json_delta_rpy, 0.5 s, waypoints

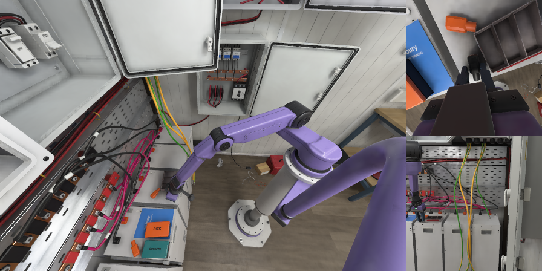R 359 441 20, 24 17 -96, 57 -82 0, 29. Camera 41 488 775, 53 -44 -72, -64 -77 0

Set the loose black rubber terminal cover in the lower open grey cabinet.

{"arm": {"position": {"x": -0.1, "y": 0.1, "z": 12.3}, "grip": 0.21}}
